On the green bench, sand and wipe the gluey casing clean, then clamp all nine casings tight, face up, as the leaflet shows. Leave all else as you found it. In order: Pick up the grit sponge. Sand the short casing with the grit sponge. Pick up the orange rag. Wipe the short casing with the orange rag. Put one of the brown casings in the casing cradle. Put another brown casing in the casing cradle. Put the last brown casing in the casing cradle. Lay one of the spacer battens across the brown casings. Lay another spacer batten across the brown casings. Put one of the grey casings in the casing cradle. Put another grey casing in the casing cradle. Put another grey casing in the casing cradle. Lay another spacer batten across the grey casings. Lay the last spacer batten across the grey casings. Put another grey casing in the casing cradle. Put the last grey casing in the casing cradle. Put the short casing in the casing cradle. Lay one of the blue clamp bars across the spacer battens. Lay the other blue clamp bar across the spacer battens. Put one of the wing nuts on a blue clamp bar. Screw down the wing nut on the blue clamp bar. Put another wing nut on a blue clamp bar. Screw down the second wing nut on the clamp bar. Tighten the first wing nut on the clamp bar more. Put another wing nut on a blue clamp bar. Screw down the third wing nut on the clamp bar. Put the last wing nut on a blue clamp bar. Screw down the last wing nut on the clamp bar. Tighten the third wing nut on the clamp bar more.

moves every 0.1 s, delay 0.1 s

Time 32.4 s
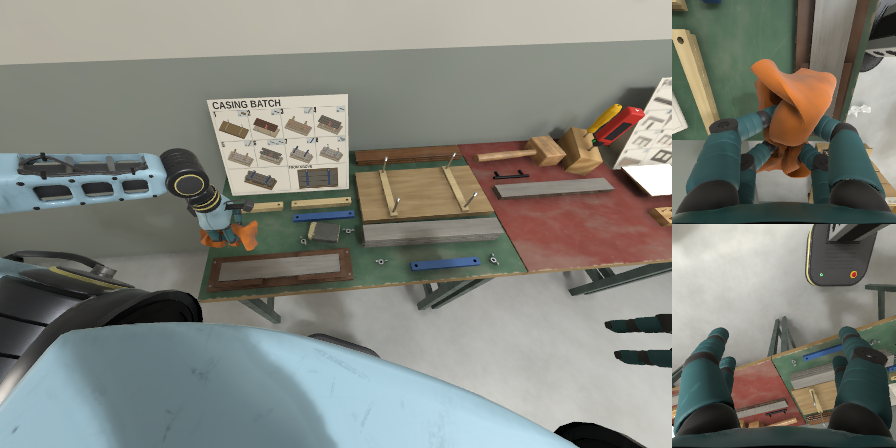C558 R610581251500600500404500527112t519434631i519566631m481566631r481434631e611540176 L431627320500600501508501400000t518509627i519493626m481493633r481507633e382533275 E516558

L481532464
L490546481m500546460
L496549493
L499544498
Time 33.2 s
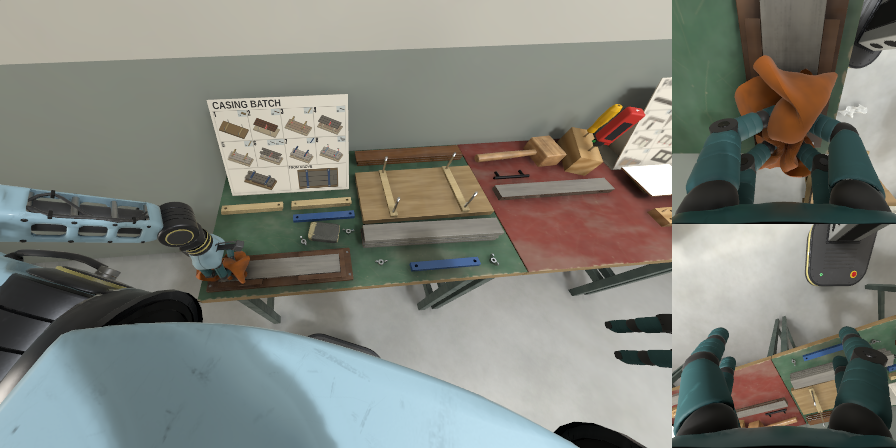C558 R610581251500600500404500527112t519434631i519566631m481566631r481434631e611540176 L423648306501600500509499400000t518509627i519493626m481493633r481507633e381537275 E516558

hold
hold
hold
L508501501
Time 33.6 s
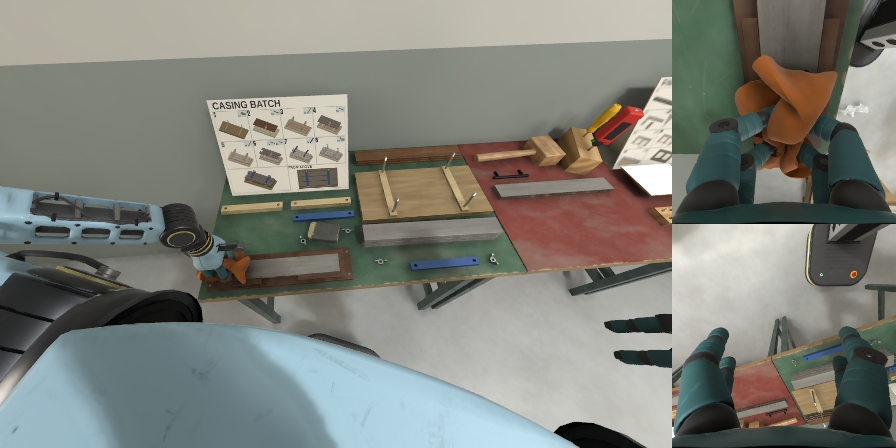C558 R610581251500600500404500527112t519434631i519566631m481566631r481434631e610540176 L423648306500600500509500400000t518509627i519493626m481493633r481507633e381537275 E516558

L519498502
L532497503
L540497504
L544498504
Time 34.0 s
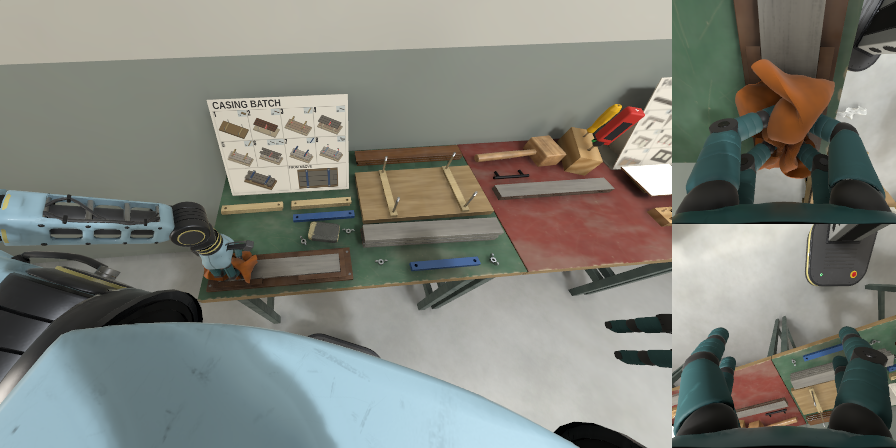C558 R610581251500600500404500527112t519434631i519566631m481566631r481434631e611540176 L430647307500600499509499400000t518509627i519493626m481493633r481507633e381542275 E516558

L545499504
L542503503i500526482
L539506503
L544505503
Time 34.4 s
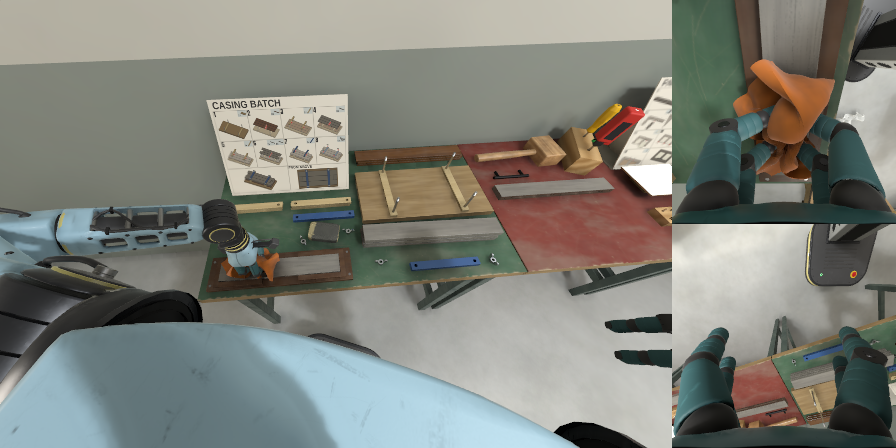C558 R610581251500600500404500527112t519434631i519566631m481566631r481434631e611540176 L445647308500600500509500400000t518509627i519493626m481493633r481507633e382560277 E516558

L553505504
L561505505
L565505506
L565503506
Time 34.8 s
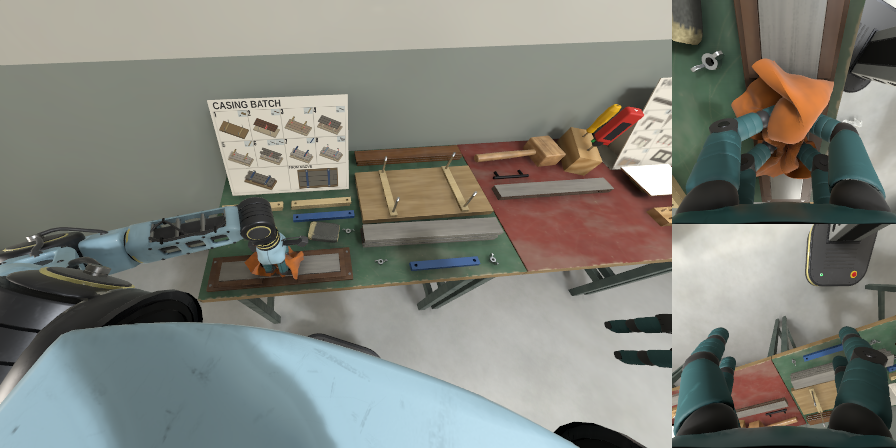C558 R610581251500600500404500527112t519434631i519566631m481566631r481434631e611540177 L463648310500600499509499400000t518509627i519493626m481493633r481507633e391581281 E516558

L565503505
L565503505
L564503505
L558503505
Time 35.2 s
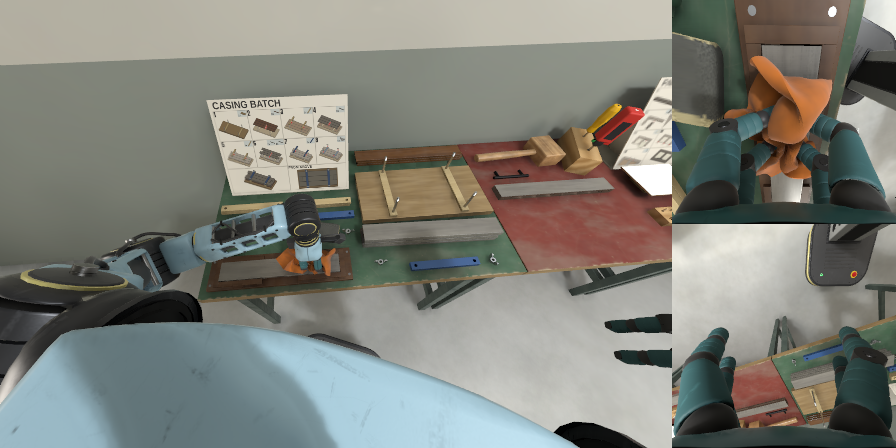C558 R610581251500600500404500527112t519434631i519566631m481566631r481434631e610540176 L486648312500600499509499400000t518509627i519493626m481493633r481507633e411597287 E516558

L545502502
L513503490e508503501
L479503478
L450503476
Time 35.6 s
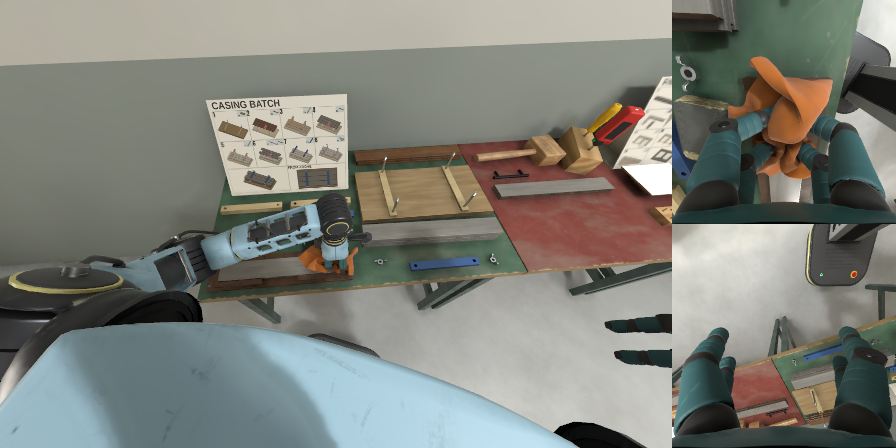C558 R610581251500600500404500527112t519434631i519566631m481566631r481434631e610540176 L498648311500600500509500400000t518509627i519493626m481493633r481507633e426602291 E516558

L435503482
L429503489
L430503493
L439500494
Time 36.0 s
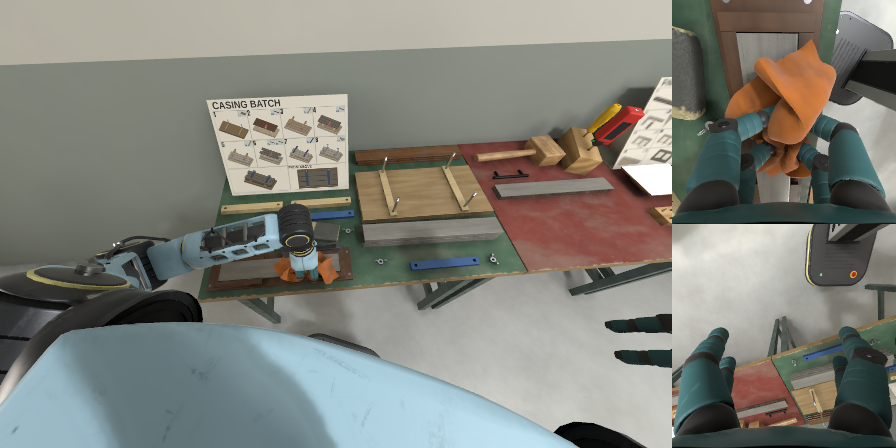C558 R610581251500600500404500527112t519434631i519566631m481566631r481434631e610540176 L478647306501600500509500400000t518509627i519493626m481493633r481507633e407596285 E516558

L450498495
L455497496
L454497496
L452499495
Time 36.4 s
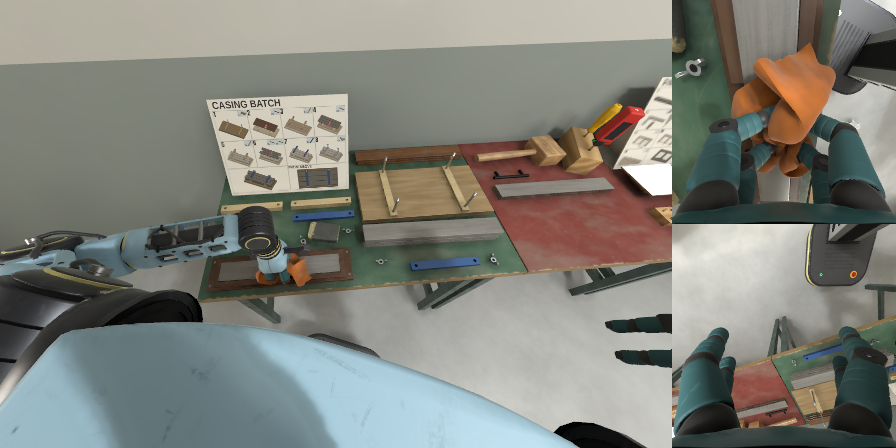C558 R610581251500600500404500527112t519434631i519566631m481566631r481434631e611540176 L461647304501600500509500400000t518509627i519493626m481493633r481507633e391581279 E516558

L453500495
L457503495
L461506496
L456506496
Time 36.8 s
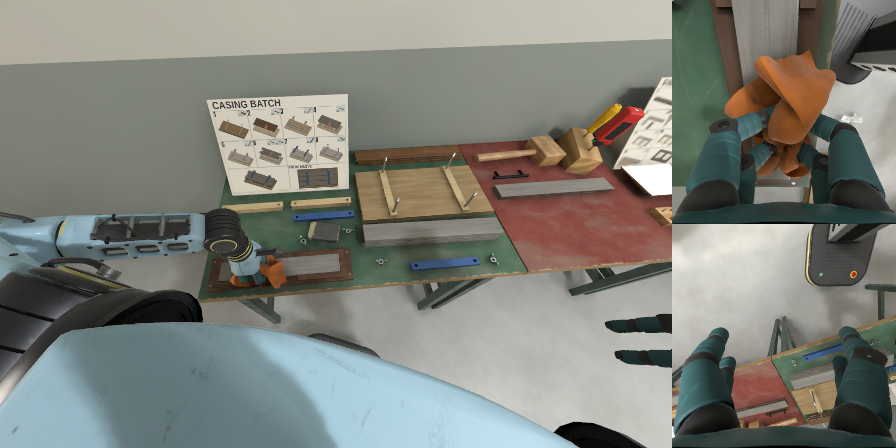C558 R610581251500600500404500527112t519434631i519566631m481566631r481434631e611540176 L445647303501600500509500400000t518509627i519493626m481493633r481507633e382561276 E516558

L447506495
L445505495
L452504496
L478501498
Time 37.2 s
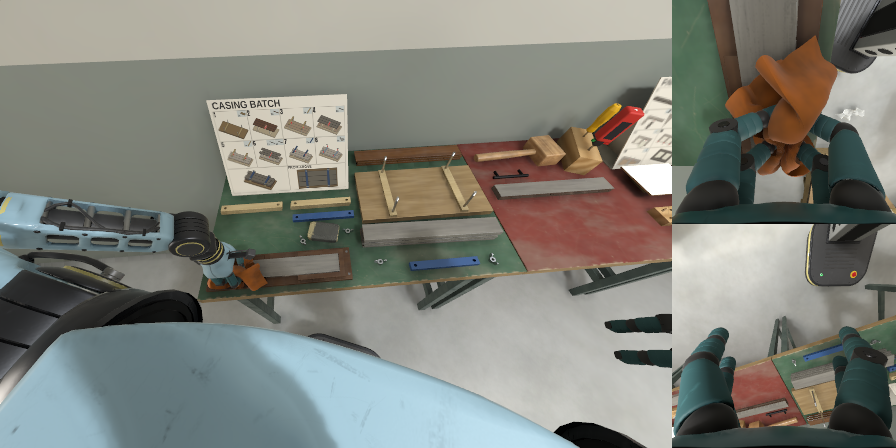C558 R610581251500600500404500527112t519434631i519566631m481566631r481434631e610540176 L428647301500600500509500400000t518509627i519493626m481493633r481507633e381540277 E516558

L505498501
L528497502
L541498503
L545499503
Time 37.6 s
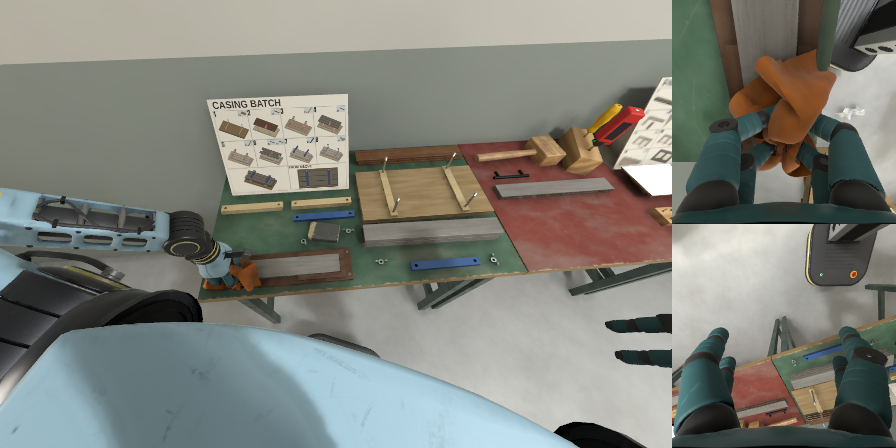C558 R610581251500600500404500527112t519434631i519566631m481566631r481434631e611540176 L431647301501600500509500400000t518509627i519493626m481493633r481507633e382537276 E516558

L546500504
L541502503
L539505503
L544505504e520566503
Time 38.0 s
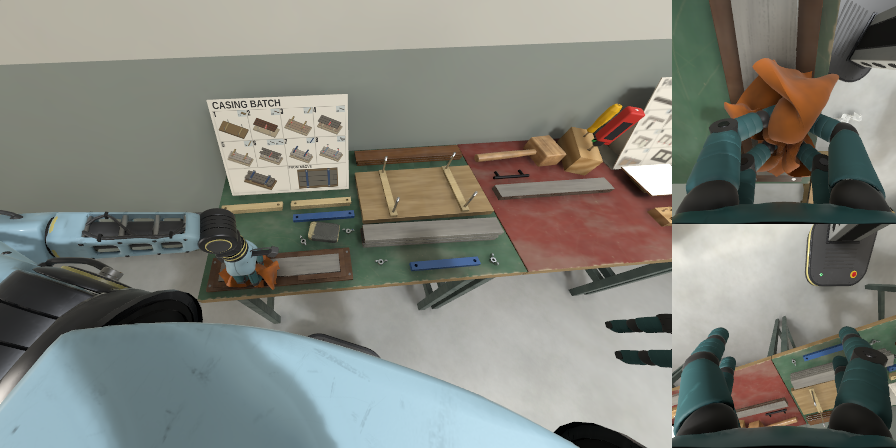C558 R610581251500600500404500527112t519434631i519566631m481566631r481434631e611540176 L446647303500600500509499400000t518509627i519493626m481493633r481507633e381558276 E516558

L554505505e532573507
L562505506e543573512
L565505506
L566503506
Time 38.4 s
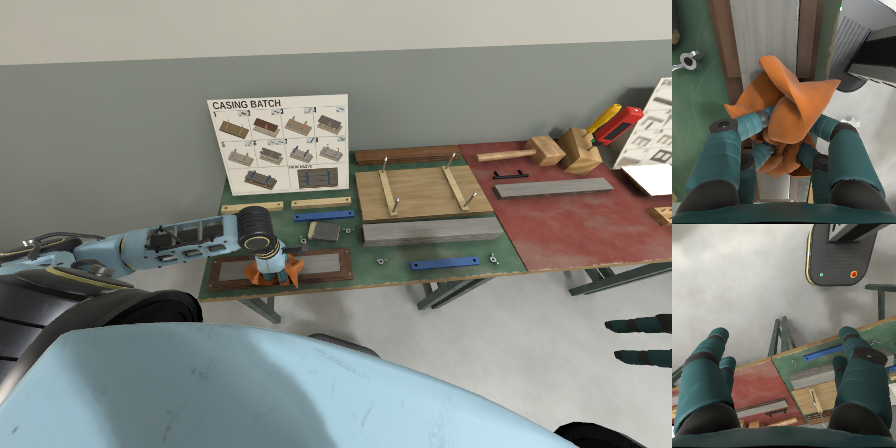C558 R610581251500600500404500527112t519434631i519566631m481566631r481434631e611540177 L464648305500600499509499400000t518509627i519493626m481493633r481507633e390581279 E516558

L565503505
L565503505
L564503505
L558503505
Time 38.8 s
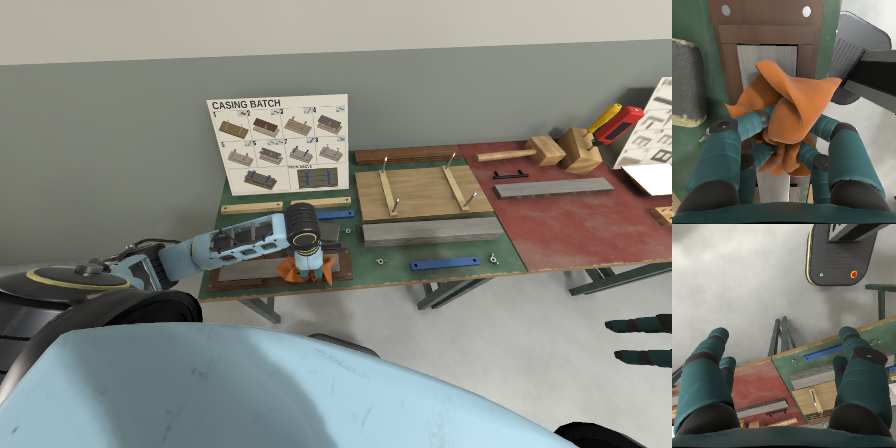C558 R610581251500600500404500527112t519434631i519566631m481566631r481434631e610540176 L486648307500600499509499400000t518509627i519493626m481493633r481507633e411599285 E516558

L545502505
L511503511
L475503517
L446503514
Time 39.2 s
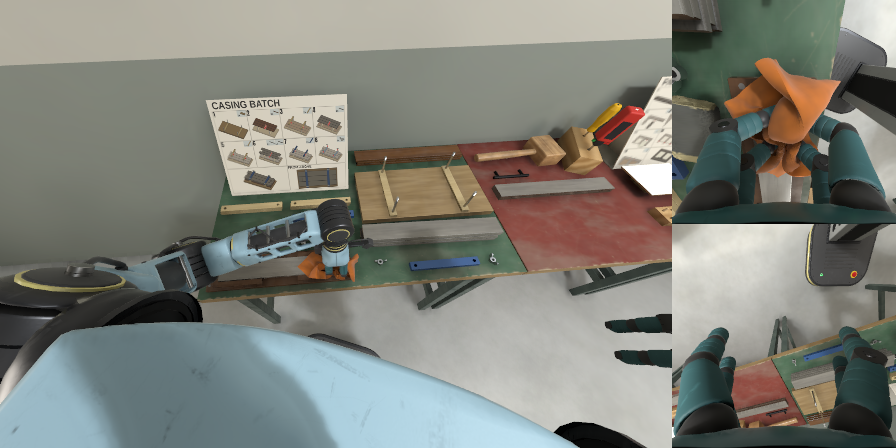C558 R610581251500600500404500527112t519434631i519566631m481566631r481434631e610540176 L498648309500600499509499400000t518509627i519493626m481493633r481507633e426604289 E516558

L433503505e438475486
L429503497e434467482
L430503494
L440500494
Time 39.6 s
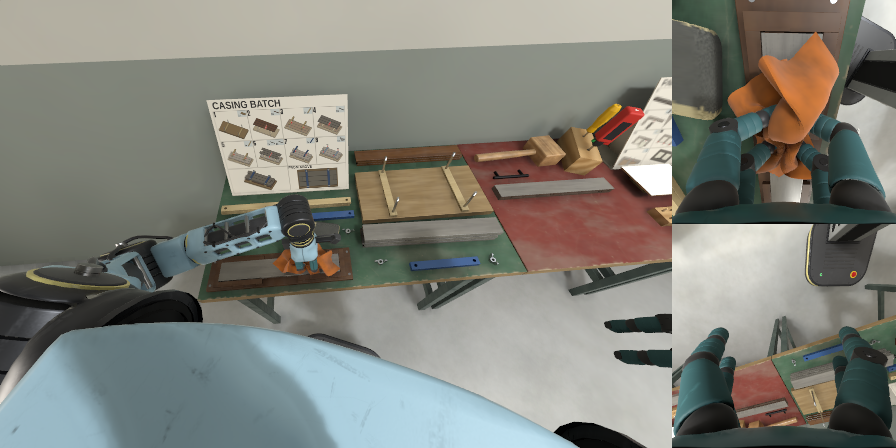C558 R610581251500600500404500527112t519434631i519566631m481566631r481434631e610540176 L478648311501600500510500400000t518509627i519493626m481493633r481507633e409597285 E516558

L449498496t500482490
L455497497
L454498496
L452499496t500482490i500528480
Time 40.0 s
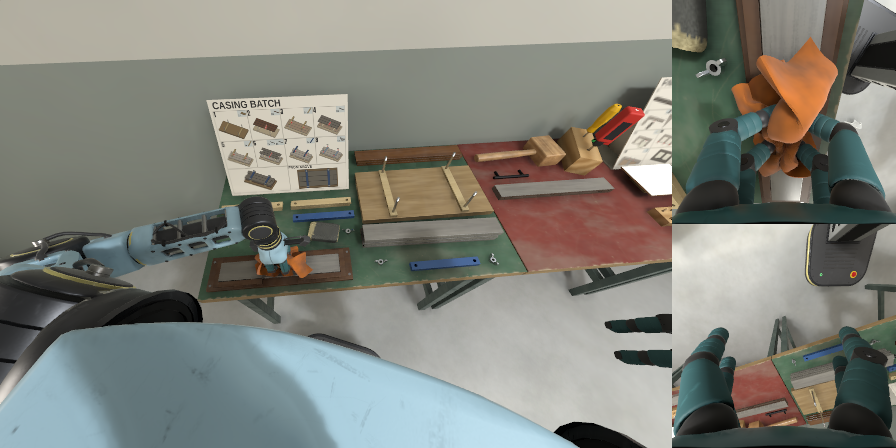C558 R610581251500600500404500527112t519434631i519566631m481566631r481434631e610540176 L460647309501600500510500400000t518508627i519492627m481493633r481507633e392583279 E516558

L452501496
L457503496
L460506497
L455506495
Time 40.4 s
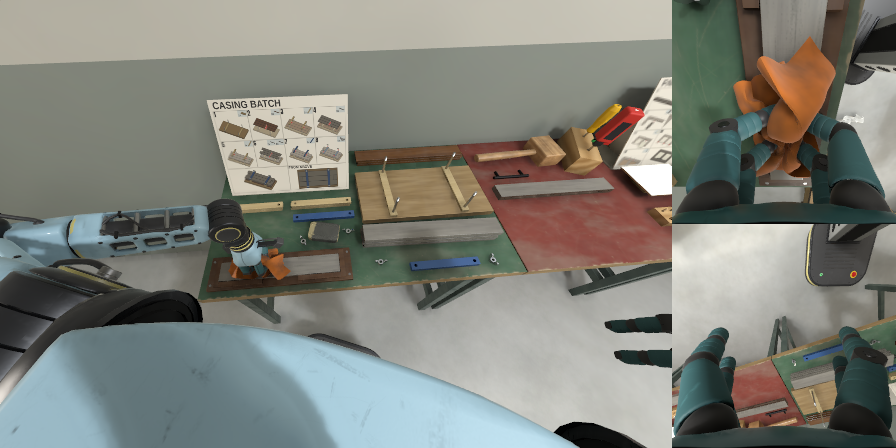C558 R610581251500600500404500527112t519434631i519566631m481566631r481434631e611540176 L445647308501600500510500400000t519507626i519492627m481493633r481507633e383564277 E516558

L447506494
L444505495
L449505497i500529479
L465504498
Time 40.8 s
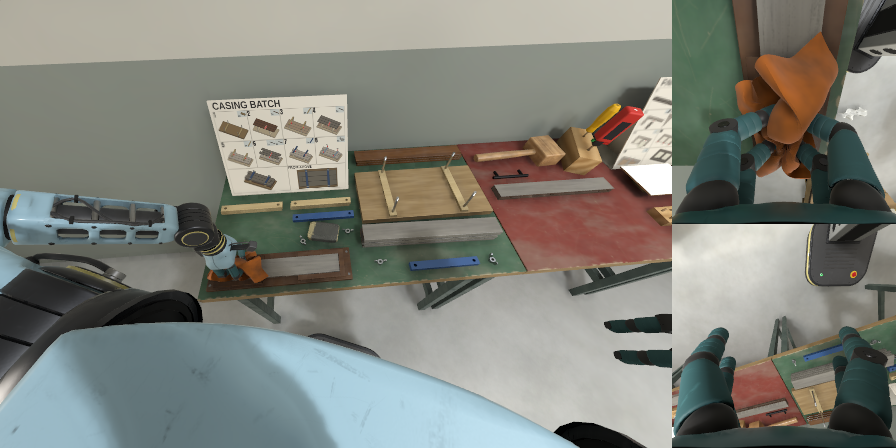C558 R610581251500600500404500527112t519434631i519566631m481566631r481434631e610540177 L428648307500600500509500400000t519507626i519491628m481493633r481507633e380543277 E516558

hold
hold
hold
hold
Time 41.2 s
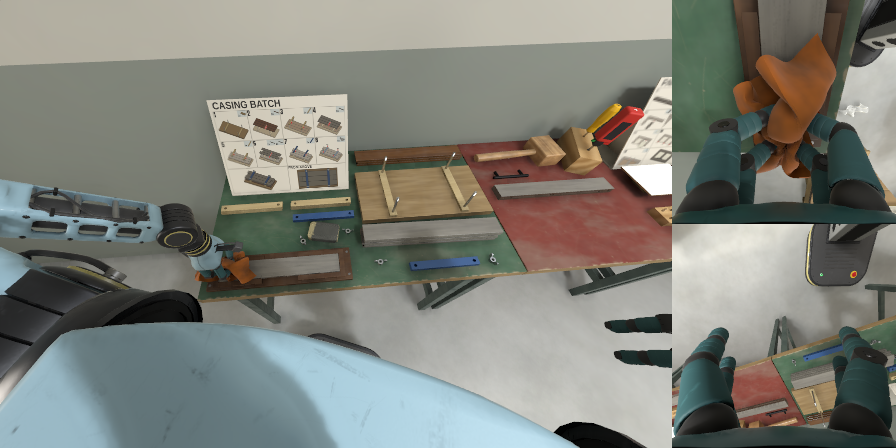C558 R610581251500600500404500527112t519434631i519566631m481566631r481434631e610540176 L422648306500600500509500400000t519507626i519491628m481493633r481507634e382534277 E516558

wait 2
L499494499
L499483499
L500464500
L501450500
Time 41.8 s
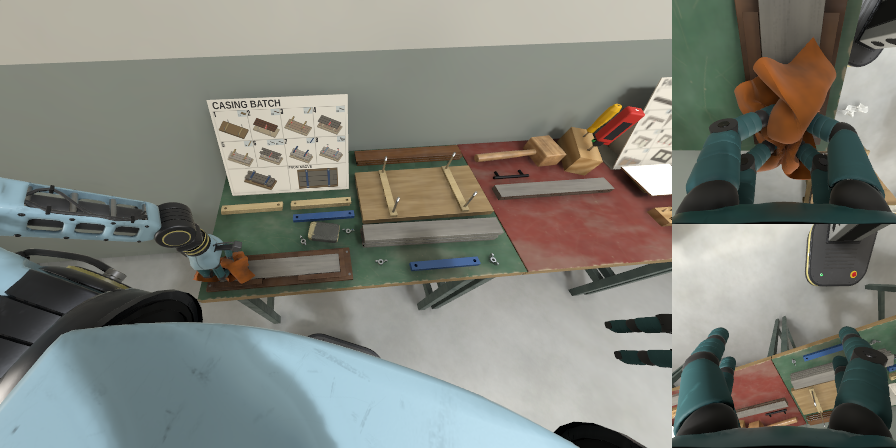C558 R610581251500600500404500527112t519434631i519566631m481566631r481434631e611540176 L422646306500600500509500400000t519507626i519491628m481493633r481507634e383532277 E516558

L505444505
L509448512
L517464527
L524482539
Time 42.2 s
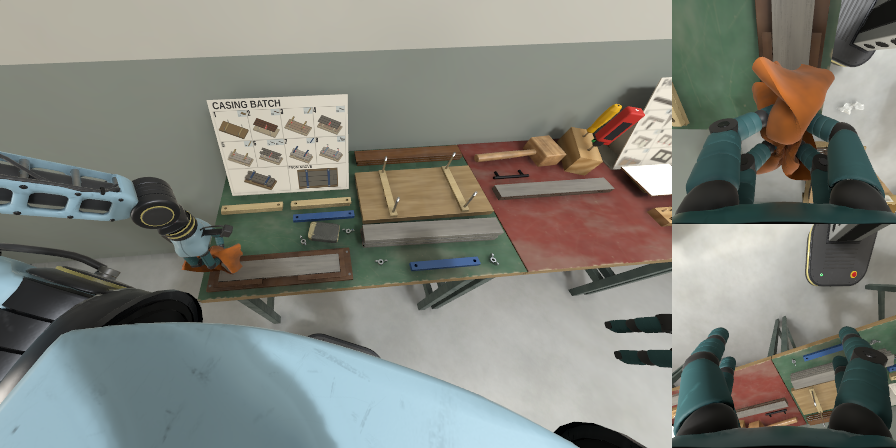C558 R610581251500600500404500527112t519434631i519566631m481566631r481434631e610540176 L423628308500600500509500400000t519507626i519491628m481493633r481507634e388515272 E516558

L527500543
L525510540
L521515534e490568521
L516519527501499500500e499547522
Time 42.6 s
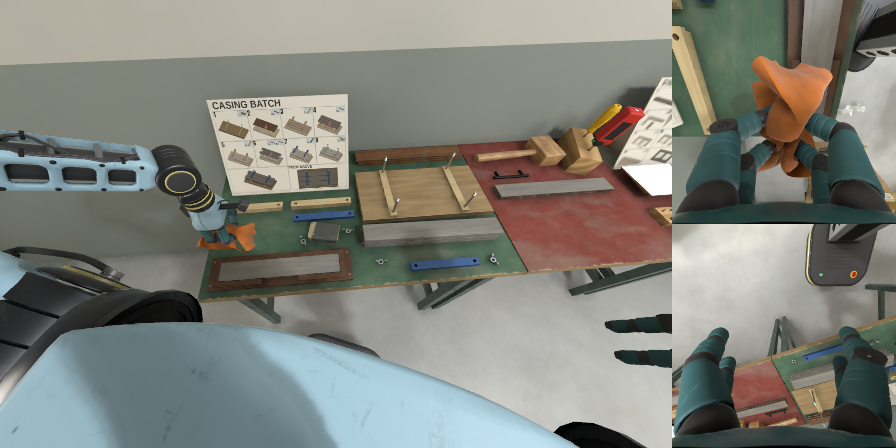C558 R610581251500600500404500527112t519434631i519566631m481566631r481434631e611540176 L432625321500600499509499400000t519507626i519491628m481493633r481507634e385528278 E516558

L511522521e513512529
L510525518e525486537
L512527517
L512529515
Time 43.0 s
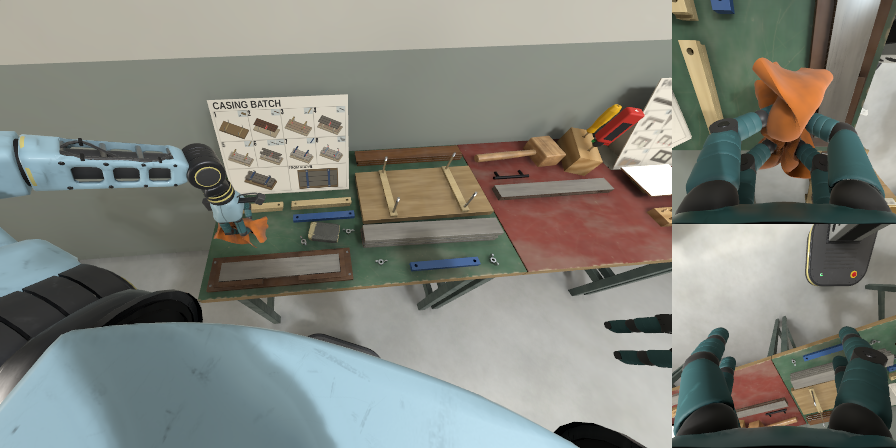C558 R610581251500600500404500527112t519434631i519566631m481566631r481434631e611540176 L436632330500600499510499400000t519507626i519491628m481493633r481507634e388536288 E516558

L509532511
L506533506
L503532503e520505522
L501529500e522502521
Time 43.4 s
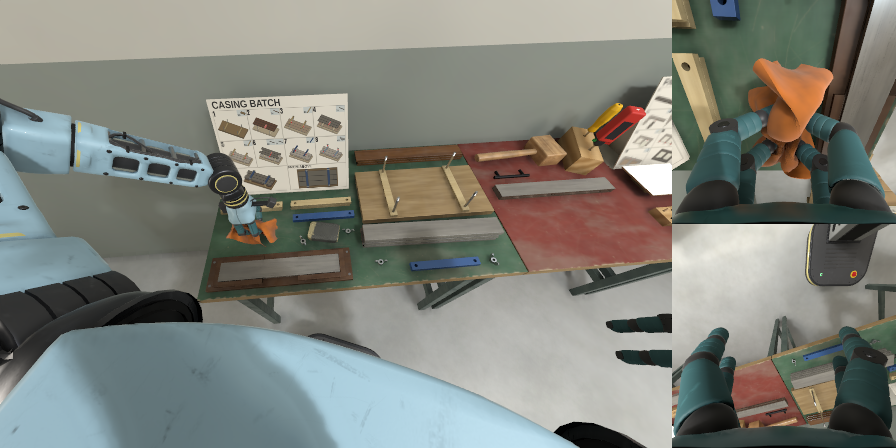C558 R610580251500600500404500527112t519434631i519566631m481566631r481434631e610540176 L440643334500600499510499400000t519507626i519491628m481493633r481507634e396535299 E516558

L500524500i500529480m500545463r500455462e522501519
L500515499t500491496i500519489m500533476r500467476e515500512
L500507499t500506503i500500499m500506493r500495493
Lt500515505i500487503m500486497r500514497
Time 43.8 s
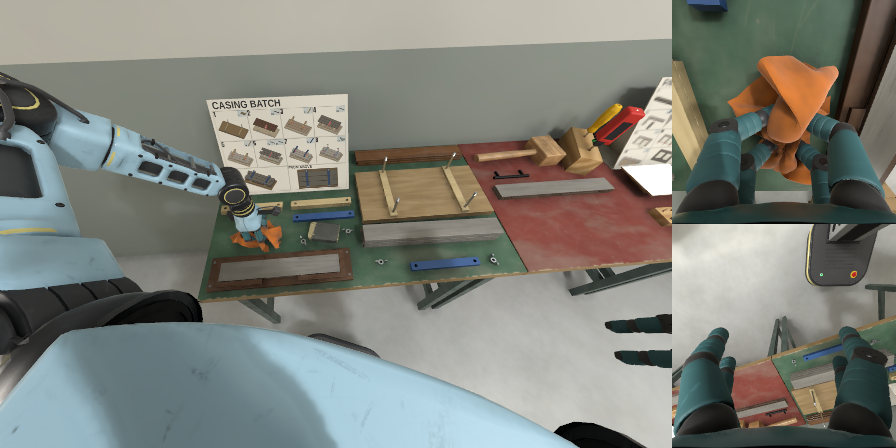C558 R610581251500600500404500527112t519434631i519566631m481566631r481434631e610540176 L440652334500600499509499400000t519507626i519491628m481493633r481507634e403536306 E516558

L499500499t500517505i500484504m500483498r500517498
Lm500481500r500519500
Lt500505500i500493501m500491500r500509500
Lt500501500i500498500m500498500
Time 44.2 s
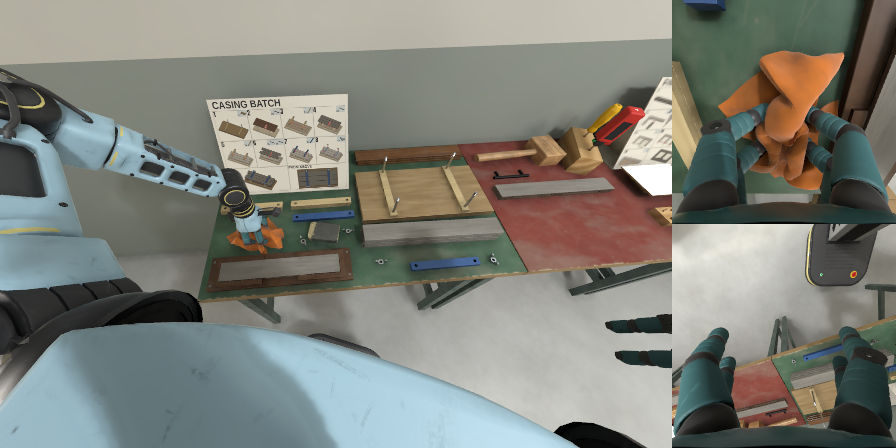C558 R610581251500600500404500527112t519434631i519566631m481566631r481434631e610540176 L440652334500600500509500400028t519523631i519479631m481479631r481521631e404536306 E516558

Lt500506500i500493500m500494500r500506500
Lt500518500i500481500m500482500r500518500
Lt500521500i500478500m500479500r500521500
hold
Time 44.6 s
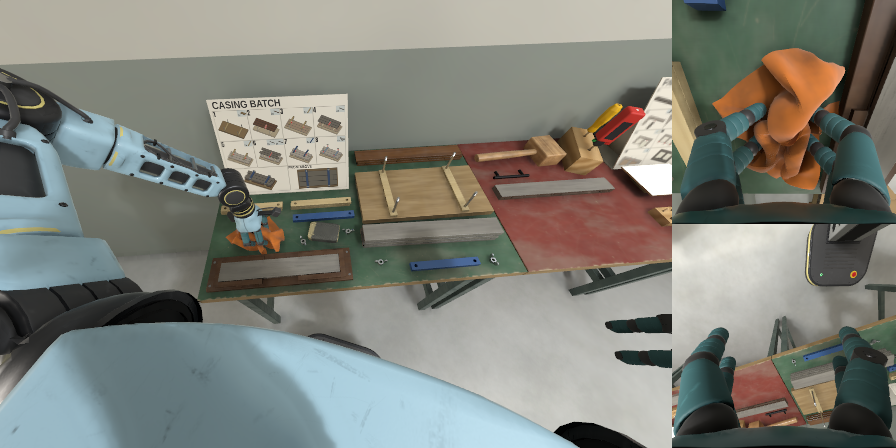C558 R610581251500600500404500527112t519434631i519566631m481566631r481434631e610540176 L440652334500600500509500400043t519530631i519471631m481471631r481529631e404536306 E516558

Lm500491500r500509500
hold
hold
hold
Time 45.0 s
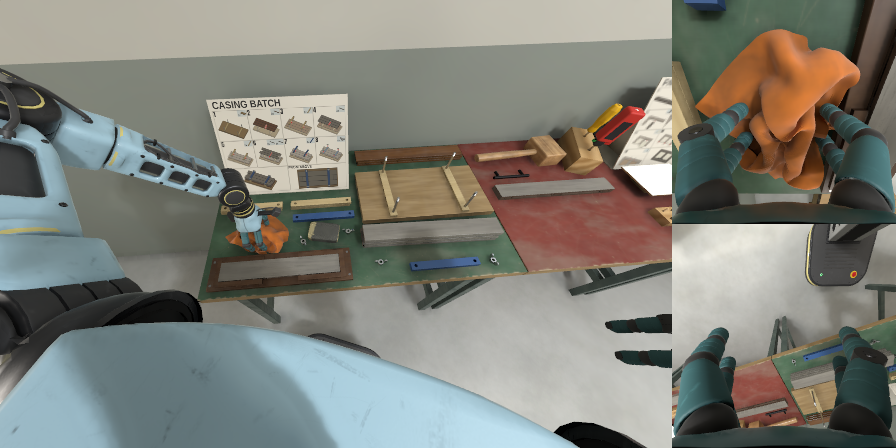C558 R610581251500600500404500527112t519434631i519566631m481566631r481434631e610540176 L440652334500600500509500400075t519545631i519455631m481455631r481545631e404536306 E516558

hold
L500490499
L500480499
L500471499
L500467499
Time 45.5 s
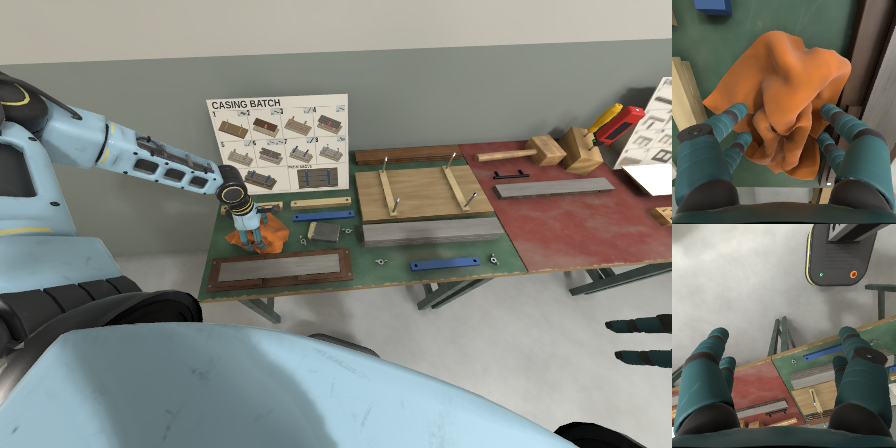C558 R610581251500600500404500527112t519434631i519566631m481566631r481434631e610540176 L440648334501600500509500400075t519546631i519454631m481454631r481546631e403535305 E516558

L499460499
L499454500
L500456500
L500463499
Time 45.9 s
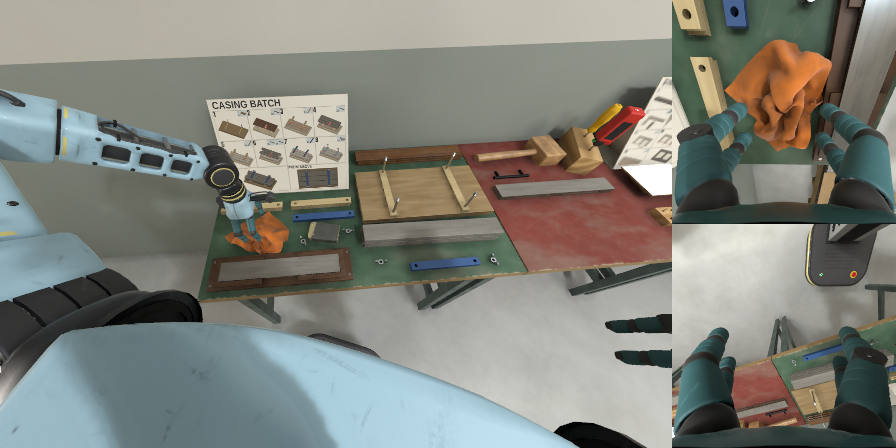C558 R610581251500600500404500527112t519434631i519566631m481566631r481434631e610540176 L440634335501600500509500400075t519546631i519454631m481454631r481546631e397529298 E516558

L500477498
hold
hold
hold
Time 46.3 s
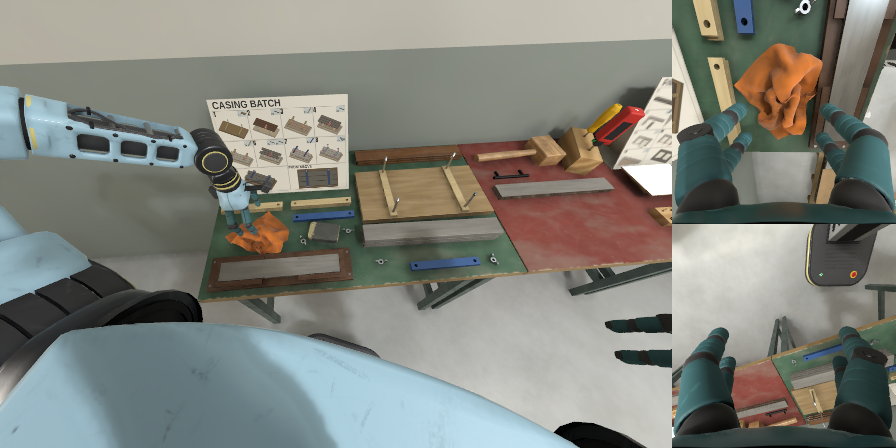C558 R610581251500600500404500527112t519434631i519566631m481566631r481434631e611540176 L440627335501600500509500400075t519546631i519454631m481454631r481546631e394527293 E516558

hold
hold
L499489499
L499479500
L500473500
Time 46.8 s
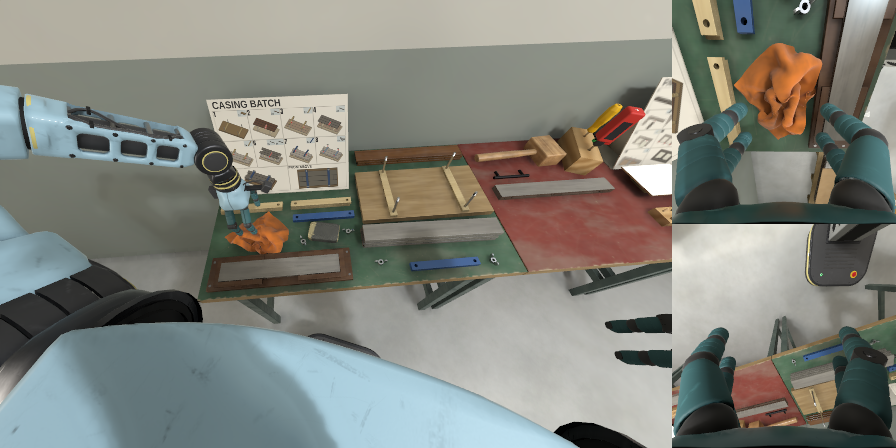C558 R610581251500600500404500527112t519434631i519566631m481566631r481434631e610540176 L440626334500600500509500400075t519546631i519454631m481454631r481546631e394527293 E516558

L500474499500500501500
L500482499
hold
L500497499
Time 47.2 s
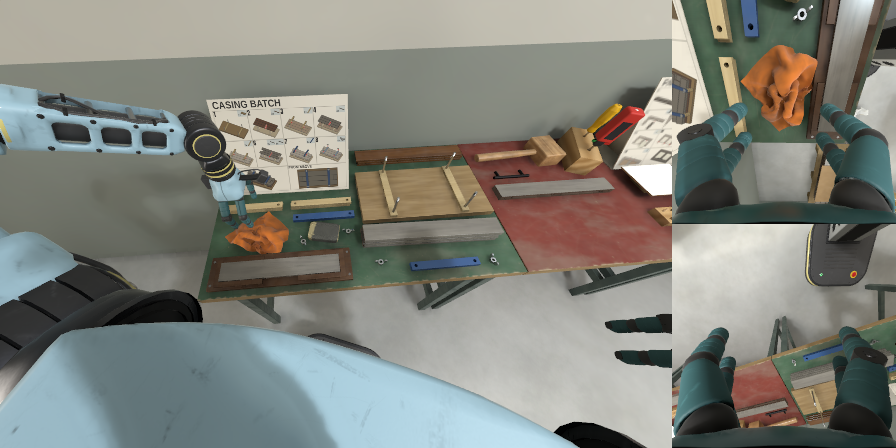C558 R610581251500600500404500527112t519434631i519566631m481566631r481434631e611540176 L440617335500600500509500400075t519546631i519454631m481454631r481546631e392525289 E516558

hold
hold
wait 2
B502499499
B508494494
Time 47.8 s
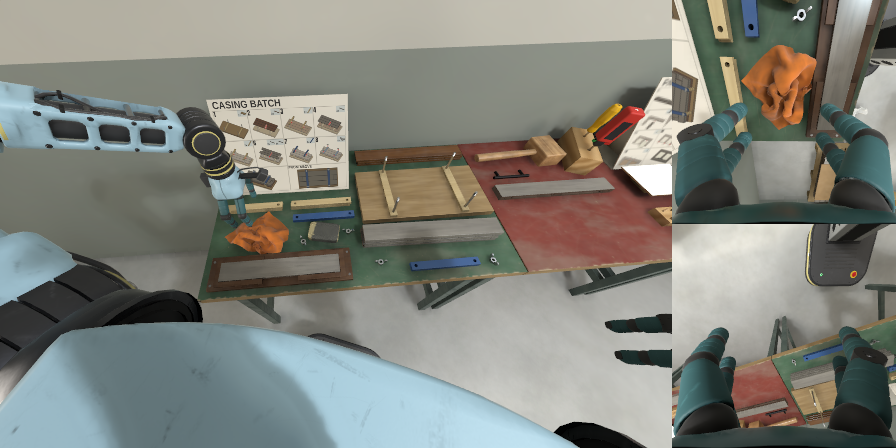C558 R610581251500600500404500527112t519434631i519566631m481566631r481434631e611540176 L440617335500600500509500400075t519546631i519454631m481454631r481546631e392525289 E516558

B517487488
B526480481
R505502503500500501500 B534475476
B541469471
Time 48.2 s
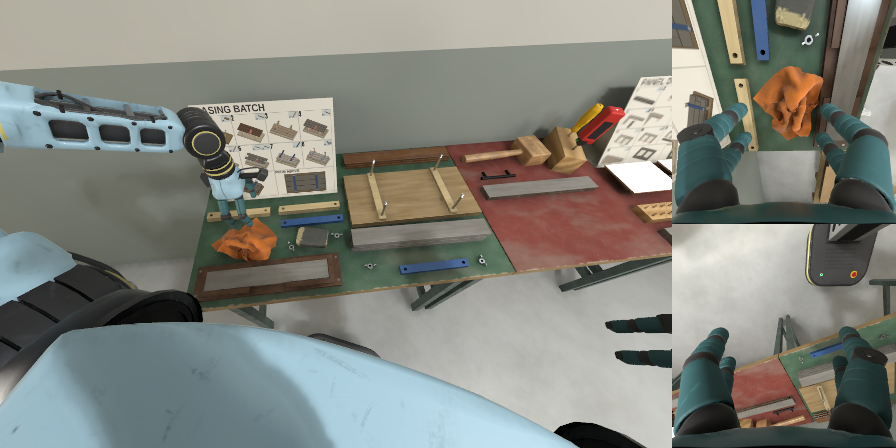C558 R611580251500600500404500527112t519434631i519566631m481566631r481434631e611540176 L441617335500600500509500400075t519546631i519454631m481454631r481546631e391525287 E516558

R502501501 B547464467
B551461463
B553459461
B554458461
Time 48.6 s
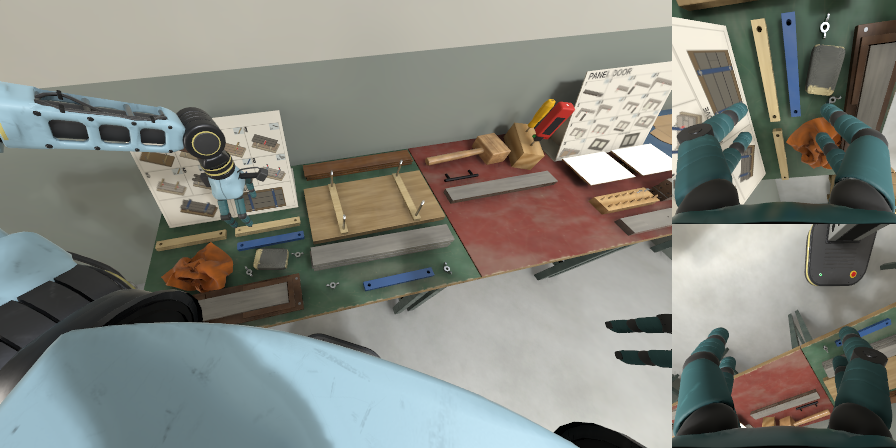C558 R610581251500600500404500527112t519434631i519566631m481566631r481434631e609540175 L441617335500600500509500400075t519546631i519454631m481454631r481546631e388525285 E516558

B554459461
B552461463
B548463465
L498499498 B543467469
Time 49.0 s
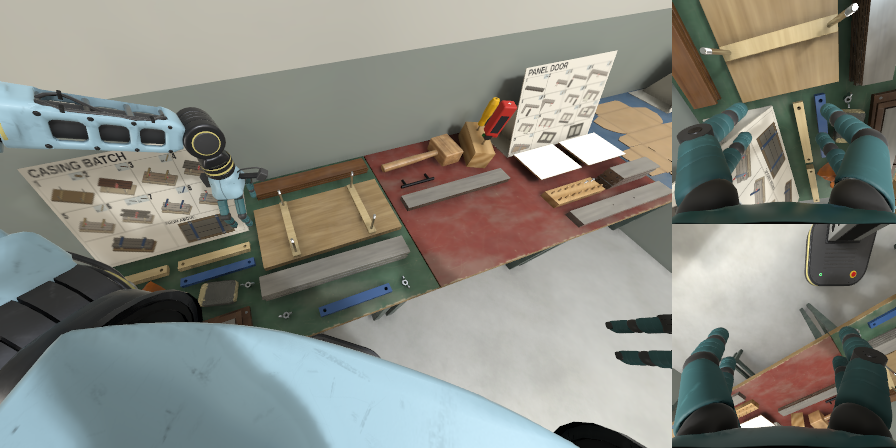C558 R610581251500600500404500527112t519434631i519566631m481566631r481434631e608540174 L440617334499600500509500400075t519546631i519454631m481454631r481546631e388524285 E516558

B537472474
B530478479
B521484485
B512491491
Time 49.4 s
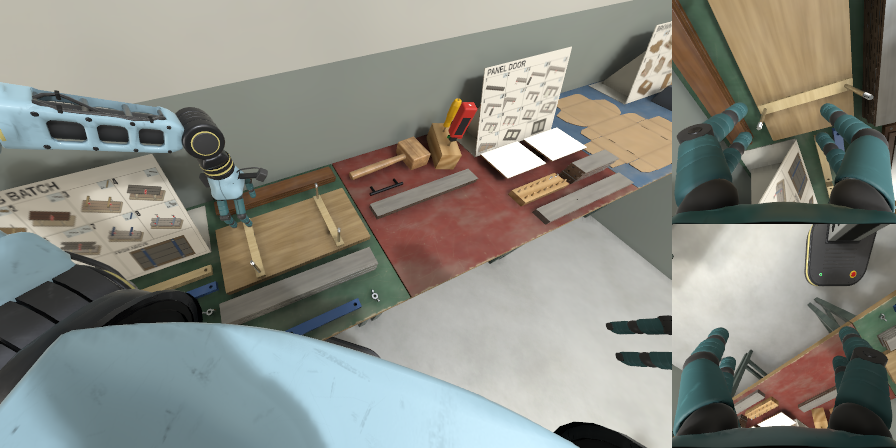C558 R610581250499600500404499527112t519434631i519566631m481566631r481434631e608540174 L440616334499600500509500400075t519546631i519454631m481454631r481546631e389524286 E516558

hold
hold
hold
hold
